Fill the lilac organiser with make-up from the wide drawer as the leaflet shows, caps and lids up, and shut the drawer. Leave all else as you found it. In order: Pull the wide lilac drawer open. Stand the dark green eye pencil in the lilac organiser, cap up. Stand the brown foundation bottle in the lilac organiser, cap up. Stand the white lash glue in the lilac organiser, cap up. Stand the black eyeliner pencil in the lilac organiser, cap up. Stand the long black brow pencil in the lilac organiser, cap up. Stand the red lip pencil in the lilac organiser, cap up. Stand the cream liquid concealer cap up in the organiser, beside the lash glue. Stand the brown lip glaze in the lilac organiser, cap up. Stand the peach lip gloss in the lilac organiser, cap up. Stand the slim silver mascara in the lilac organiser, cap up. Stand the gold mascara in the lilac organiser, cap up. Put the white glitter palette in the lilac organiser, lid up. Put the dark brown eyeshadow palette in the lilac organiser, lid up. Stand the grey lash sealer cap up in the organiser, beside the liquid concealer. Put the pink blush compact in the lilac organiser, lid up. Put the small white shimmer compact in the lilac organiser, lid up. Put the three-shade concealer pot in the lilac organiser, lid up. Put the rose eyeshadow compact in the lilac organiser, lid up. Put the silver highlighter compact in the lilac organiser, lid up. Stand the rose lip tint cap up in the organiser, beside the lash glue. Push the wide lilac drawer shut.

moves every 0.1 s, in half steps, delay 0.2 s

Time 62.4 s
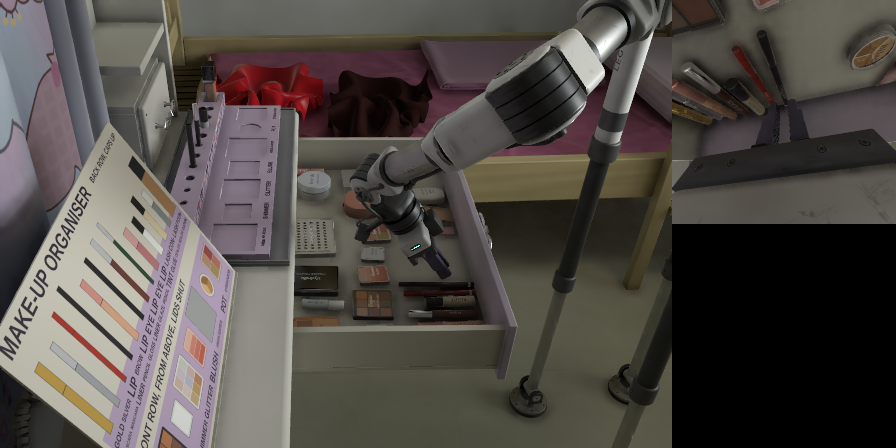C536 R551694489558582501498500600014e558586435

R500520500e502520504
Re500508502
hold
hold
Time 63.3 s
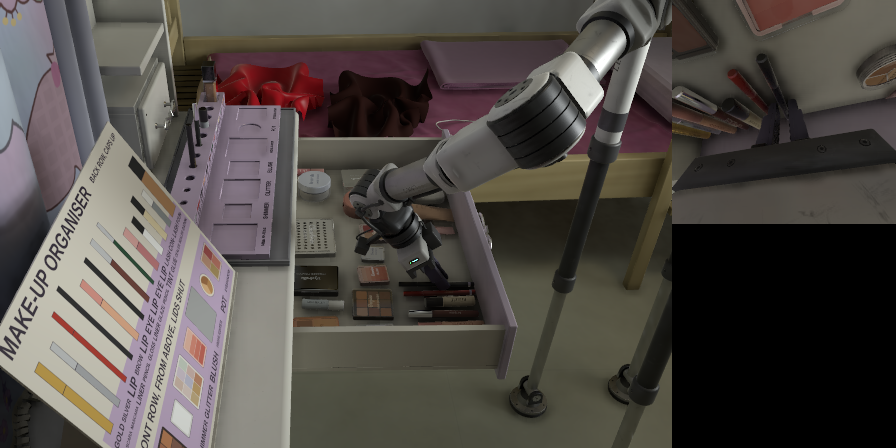C536 R551698489558581501499500600014e559592435

R500504498498500502497
hold
R500504498500500500500
hold
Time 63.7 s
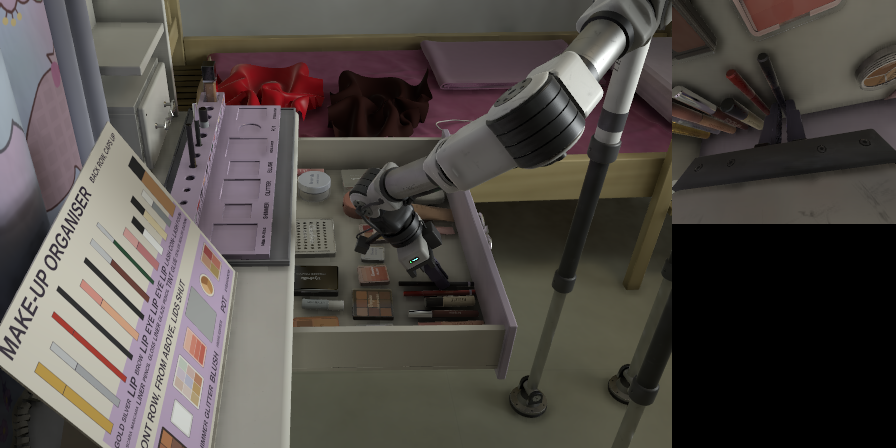C536 R551698489558582501499500600008e559592435

hold
R496474498
R486444498498500502500
R466422502500500512500
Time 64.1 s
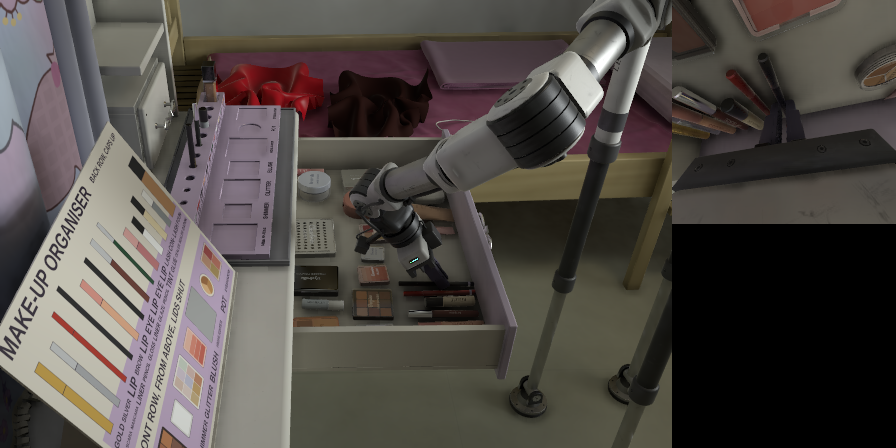C536 R551698489558582501499500600008e559590435

R442416508500500526500
R412412512500498542500
R388412516500498552500e514428488
R378412516500500558500
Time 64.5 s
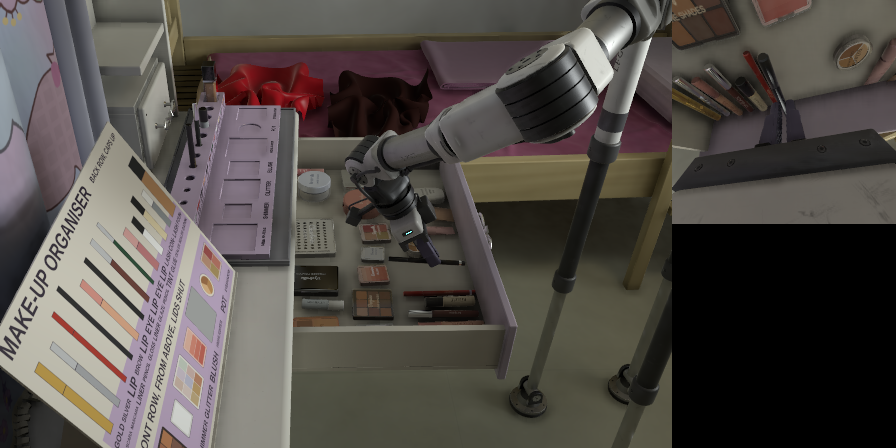C536 R538679490541591501498500600008e561575432

R374412518500500560500
R370416518500498560500
R368424516498498560500
R362434514498500562500
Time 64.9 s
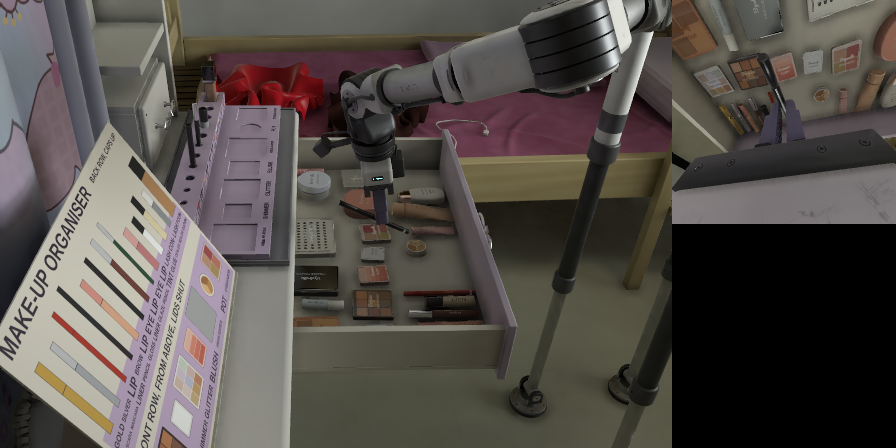C536 R515662494504600500498500600008e563561431

R358440512500500564500e492504504
R354446512500500564500e486526504
R352454512498498564500e478544508
R354458510498498564500e472560516
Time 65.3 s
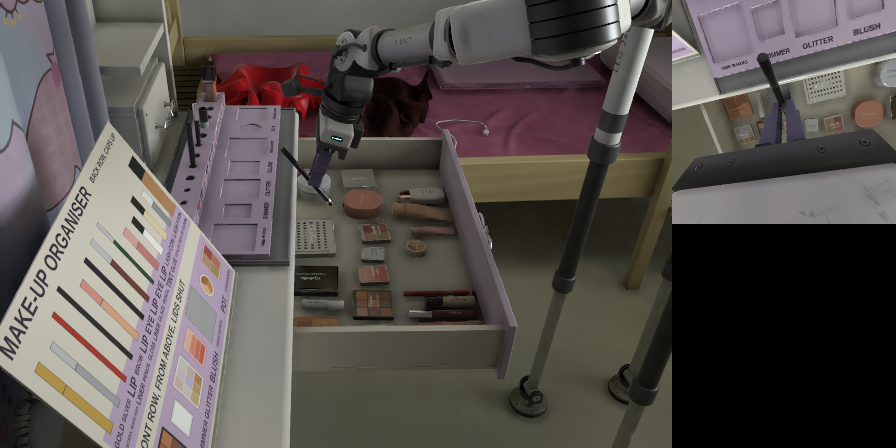C536 R485647497459591499497500600008e561560432

R362462508498500560500e472572516
R384478506498500544500
R408498502498500528500
R426516498
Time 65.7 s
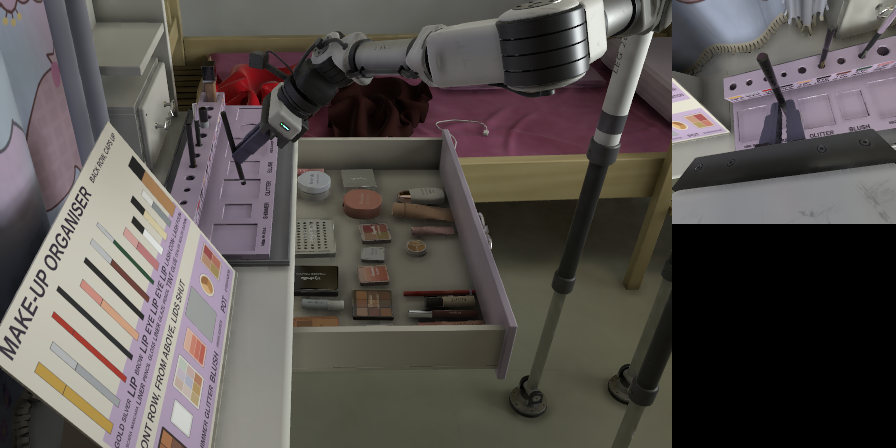C536 R454638499424565498497499600008e554572436

R442522498
R468516498
R490508498
hold
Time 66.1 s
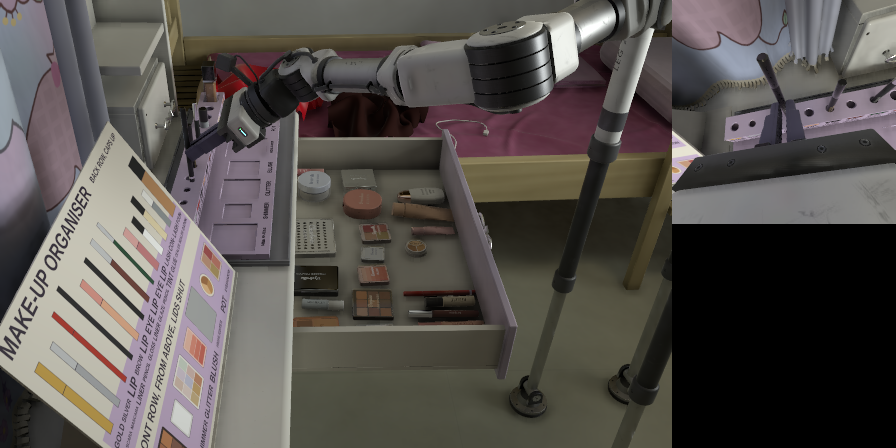C536 R439640499419558498497499600008e549577442

hold
hold
hold
R500504500
hold
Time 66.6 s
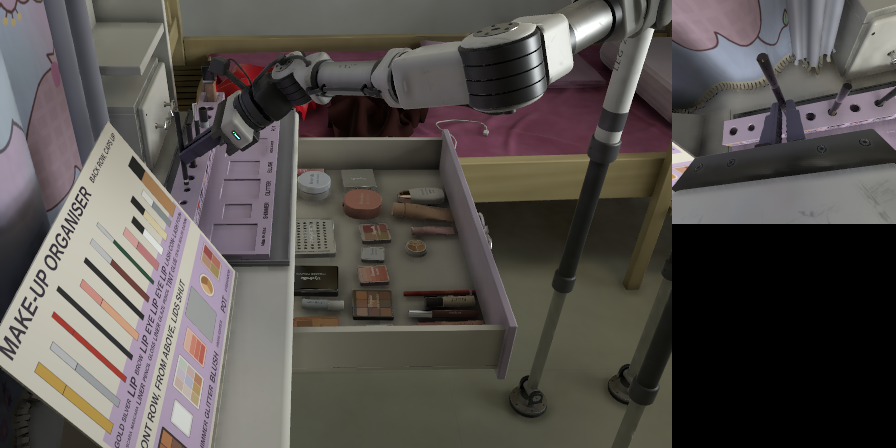C536 R439640499419558498497500600008e549577442

hold
hold
R500508500500500502500
R500516500
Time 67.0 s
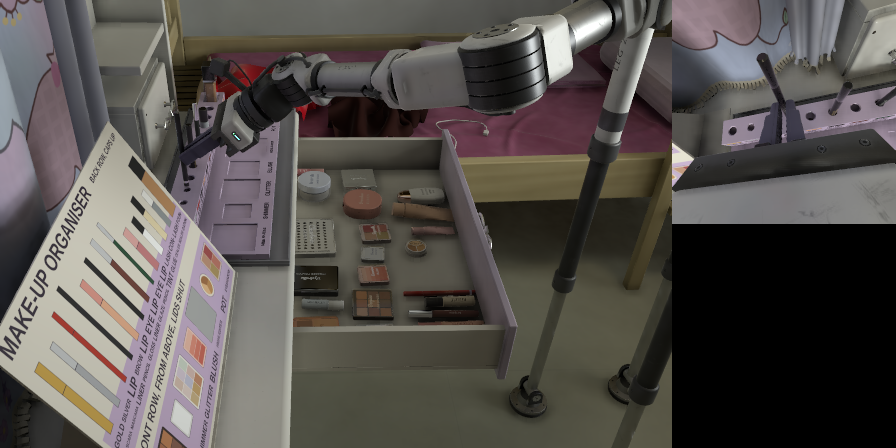C536 R439641499419558498497500600008e549578442

R500518500
R500518500
R502528500
R502534500
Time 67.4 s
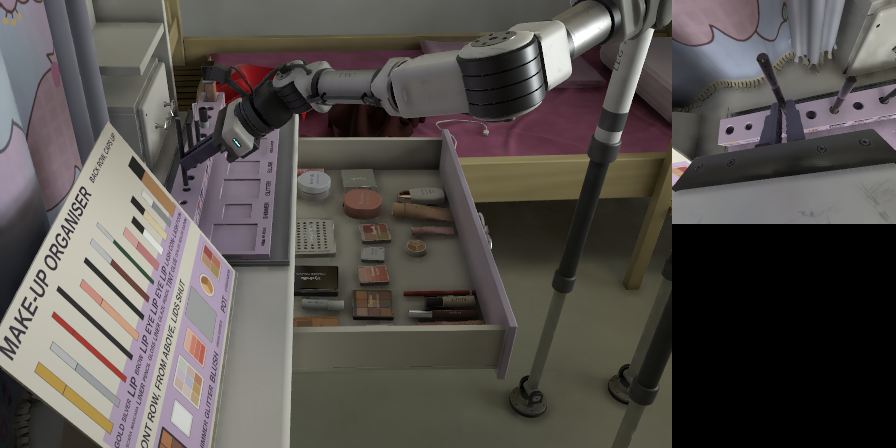C536 R439644499418558498497500600008e549581442

R500534500
R500530500
R500518502
hold
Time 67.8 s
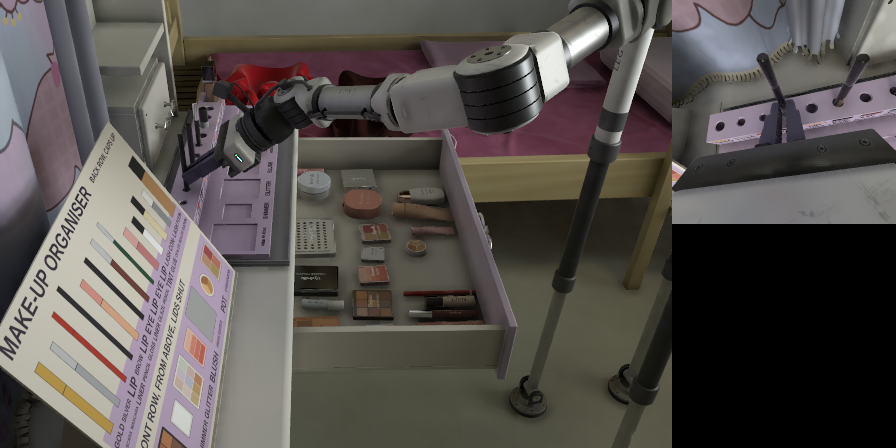C536 R439651499418558498497499600008e549586443

hold
R500504500500500500505
hold
hold
hold
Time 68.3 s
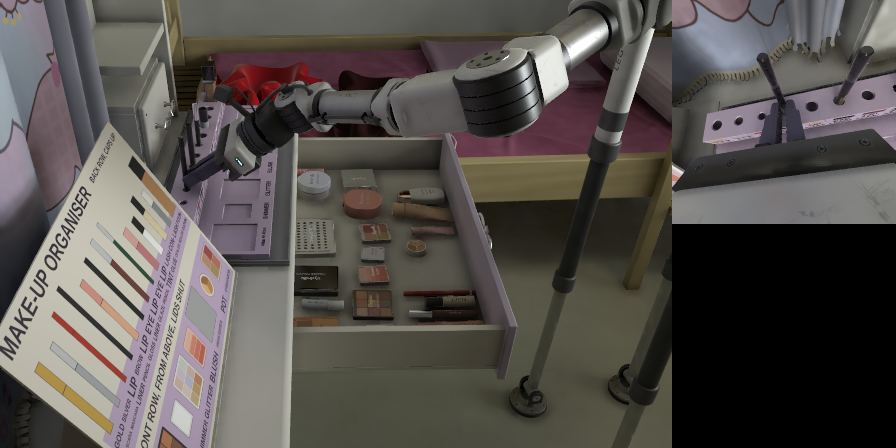C536 R439651499418557497497500600008e549587443

hold
hold
hold
hold
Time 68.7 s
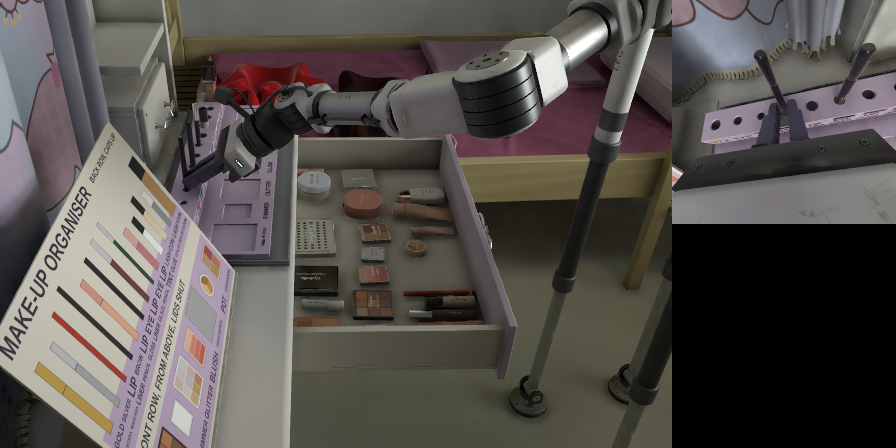C536 R439652499418557498497500600013e549587443

hold
hold
R512488500
R534470502
